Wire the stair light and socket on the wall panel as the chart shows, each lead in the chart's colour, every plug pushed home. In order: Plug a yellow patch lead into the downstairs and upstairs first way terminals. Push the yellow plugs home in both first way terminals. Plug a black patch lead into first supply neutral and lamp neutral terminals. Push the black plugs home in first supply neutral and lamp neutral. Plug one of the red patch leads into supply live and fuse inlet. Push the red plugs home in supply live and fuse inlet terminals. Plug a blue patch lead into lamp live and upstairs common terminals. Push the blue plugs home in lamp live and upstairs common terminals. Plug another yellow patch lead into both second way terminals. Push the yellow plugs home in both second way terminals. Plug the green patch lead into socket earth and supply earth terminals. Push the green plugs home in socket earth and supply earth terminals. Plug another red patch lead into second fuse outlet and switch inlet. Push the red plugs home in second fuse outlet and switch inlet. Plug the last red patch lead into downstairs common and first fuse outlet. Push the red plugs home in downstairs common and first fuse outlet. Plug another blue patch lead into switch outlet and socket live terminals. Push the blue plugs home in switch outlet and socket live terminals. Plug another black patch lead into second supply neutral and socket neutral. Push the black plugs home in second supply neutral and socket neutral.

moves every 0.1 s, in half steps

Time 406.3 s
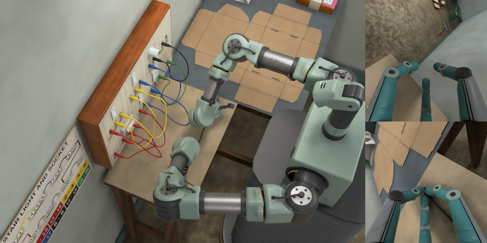C560 R530910503528569566473572436008t500486647i511502643m490501643e546827509 L482901387471569434472428437036t500526647i523487647m478487647e489825366

Rt500502500i490501496m510501496
hold
hold
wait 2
R503490499
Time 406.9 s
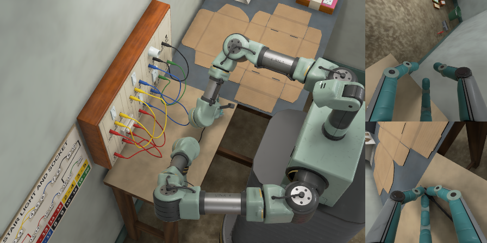C560 R530910503528569566473572436007t500487647i511503644m490503644e546827509 L482901387471569434472428437036t500526647i523487647m478487647e489825366

R501482496
R499474497501496503500e502490505
R496470499500490506500
R493474502500480511500 L503496503
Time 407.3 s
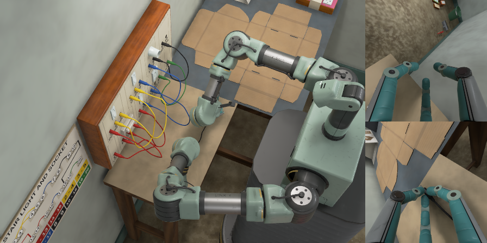C560 R529906502524570567474571435007t500487647i511504644m490503644e547824510 L482901387471569434472428437036t500526647i523487647m478487647e489825366

R490480503500474515500 L507498509
R489488506501468520500 L512498520
R487490506500466522500 L516500530
R487490506500464522500 L523498541
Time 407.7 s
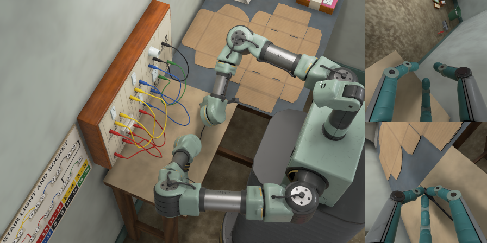C560 R526904503502571570479569430007t500487647i511504644m490503644e549822514 L484902391471569434472428437036t500526647i523487647m478487647e489825370

R487490499500462522500 L526500549
R488488497500462522500 L528500554502500501500
R490486494500462522500 L527500556
R489482489500462522500e530518533 L528500554e512510556
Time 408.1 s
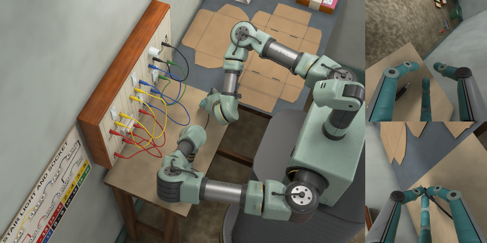C560 R522902503476570567487566426007t500487647i511504644m490503644e553823519 L488902401471570434472428436036t500526647i523487647m478487647e490825380

R491482486500462522500 L528502554e515516555
R491480484500464522500 L529502552
R493480484500468522500 L525500551
R495482485500472517500 L522500543
